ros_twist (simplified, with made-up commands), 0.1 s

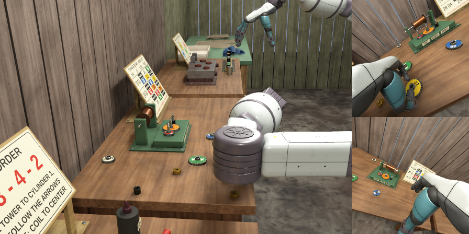R 618 -461 1232, 0 0 -100, 100 0 0, 119, tips 21 -14 152, 30 130 154, 6 130 155. L 646 -70 874, 6 1 -100, -98 -19 -6, 18, tips 24 -32 133, 25 -85 135, 9 -54 93. Camera 427 1154 1483, 31 -89 -34, -95 -32 -4

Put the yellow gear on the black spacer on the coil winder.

right_twist: {linear: {x: 0.000, y: 0.000, z: 0.000}, angular: {x: 0.00, y: 0.00, z: 0.00}}
right_gripper: {position: 0.119}
right_thumb: {thumb_x: 0.000, thumb_y: 0.000, thumb_z: 0.000}
right_index: {index_x: 0.000, index_y: 0.000, index_z: 0.000}
right_middle: {middle_x: 0.000, middle_y: 0.000, middle_z: 0.000}
left_twist: {linear: {x: 0.000, y: -0.012, z: -0.050}, angular: {x: 0.00, y: 0.00, z: 0.00}}
left_gripper: {position: 0.012}
left_thumb: {thumb_x: 0.000, thumb_y: -0.010, thumb_z: 0.000}
left_index: {index_x: 0.010, index_y: 0.010, index_z: 0.000}
left_middle: {middle_x: 0.000, middle_y: 0.000, middle_z: 0.000}
